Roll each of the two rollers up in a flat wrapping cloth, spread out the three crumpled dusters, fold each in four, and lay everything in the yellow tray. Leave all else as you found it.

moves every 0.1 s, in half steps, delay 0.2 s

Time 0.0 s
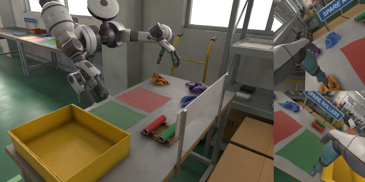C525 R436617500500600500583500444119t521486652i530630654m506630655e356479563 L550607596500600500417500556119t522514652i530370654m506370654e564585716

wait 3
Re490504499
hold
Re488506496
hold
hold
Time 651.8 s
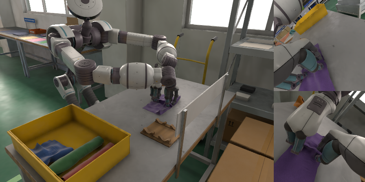C525 R547650525497600502559500581019t521536654i530575655m506577654e426592504 L528650539503600498559500581014t521461654i530428655m506425655e541584671

Rt500506500i500494500m500495500 Lt501497499i500502499m500506500
Rt500506499i500493499m500495500 Lm500506500
Rt500507499i500492499m500495500 Lm500506500
Rt500502500i500492499m500495500 Lm500506499
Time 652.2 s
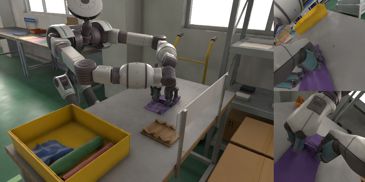C525 R547650525497600502559500581008t522542654i530569655m506570654e426592504 L528650539503600498559500581007t520458654i530431656m506431655e541584671

Ri500498499m500494500 Lt502491498i500505499m500502499
Rm500494499 Lt503479494i500512496m500505497
Rt500511497i499492497m500497498 Lt504469489i499519492m501508495
Rt501521493i499485495m500495496 Lt505469488i499520492m501510495
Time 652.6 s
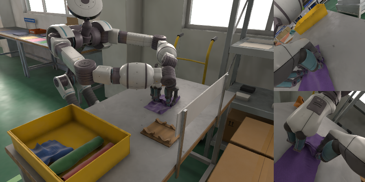C525 R547650526497600502559500581003t522542654i530565655m506566655e426592504 L528650539503600497559500581005t521459654i530431655m506436655e541584671

Rt502530489i499479492m501493495
Rt503531488i498479491m501492496 Li500518492
Ri500479491m501492496 Lt505469488i500518492
Ri501479491
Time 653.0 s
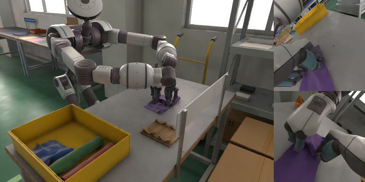C525 R547650525497600502559500581000t522544654i530563655m506563654e425592504 L528650539503600497559500581001t519456653i529434654m506435655e541584671

Rt503531488 Lm501512495
hold
hold
Lt505468487
Li498518492
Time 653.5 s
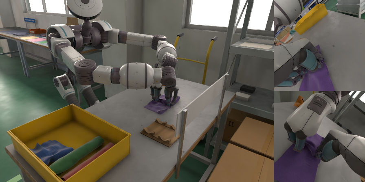C525 R547650526497600502559500581000t522545654i530563655m506562653e425592504 L528650539503600497559500581001t520456654i532435654m506435655e541584671

hold
hold
Lm501512494
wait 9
R502498498 L502500500
R502488498 L502490500e502486502
R502472498e497478495 L502476502
R500460498 L500462502
R500450500 L498450502
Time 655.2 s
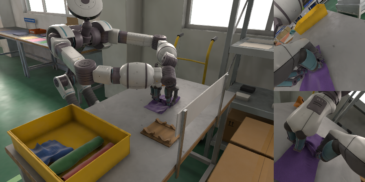C525 R547650525497600502559500581000t522545654i530563655m506562653e426592503 L528649539503600498559500581001t520456654i533435654m505435655e541583671

R500452500 L496450501
R500450498500502500500 L498450500
R500452498 L498452502
R500448498 L498448502500502500500e502472502
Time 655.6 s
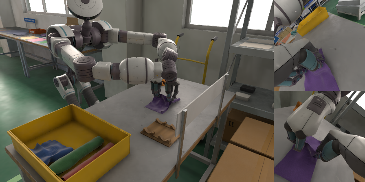C525 R547640525497600502559500581000t522545654i530563655m506562653e425587503 L528640540503600498559500581000t520456653i532436654m505435655e541579671

R498448500e499468496 L497448504e502470500
R496448501500502500500 L497450504e500474498
R496448501 L495450503502502502500e500478500
R496450501500502500500 L495450505e500478500
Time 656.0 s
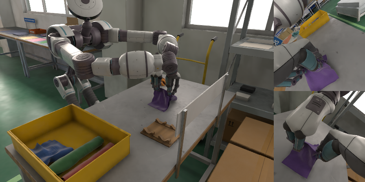C525 R547629525497600502560500580000t522545654i530563655m506562653e425581501 L528629540503600498560500580000t520456653i532436654m505435655e541574672

R496454501 L495452505500502500500e500478500
R496448501500502500500 L493448505e500476502
R494452503500502500500 L491452509500502500500e500476502
R492456503 L493458509
